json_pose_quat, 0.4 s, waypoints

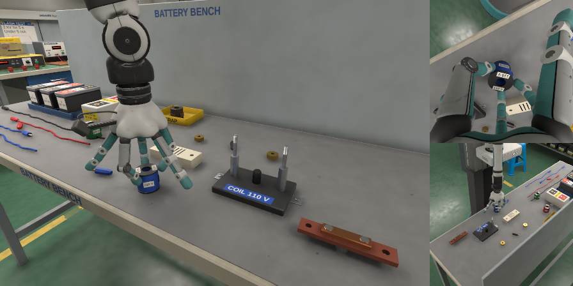R 369 -222 863, 0 0 -100, 96 28 0, 49, tips 0 -31 147, 109 -35 133, 19 26 147, -19 27 147, -111 -36 131. Base. Camera 95 -588 1128, 74 52 -42, 57 -82 -1
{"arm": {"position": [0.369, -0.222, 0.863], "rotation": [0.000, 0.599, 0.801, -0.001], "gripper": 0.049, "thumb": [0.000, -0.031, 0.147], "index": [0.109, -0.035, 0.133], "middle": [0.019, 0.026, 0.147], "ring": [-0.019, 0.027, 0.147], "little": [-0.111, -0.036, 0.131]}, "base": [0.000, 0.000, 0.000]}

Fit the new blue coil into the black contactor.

{"arm": {"position": [0.370, -0.222, 0.861], "rotation": [0.001, 0.599, 0.801, -0.001], "gripper": 0.027, "thumb": [0.000, -0.015, 0.139], "index": [0.106, -0.034, 0.135], "middle": [0.011, 0.014, 0.141], "ring": [-0.011, 0.015, 0.141], "little": [-0.106, -0.035, 0.135]}, "base": [0.000, 0.001, 0.000]}
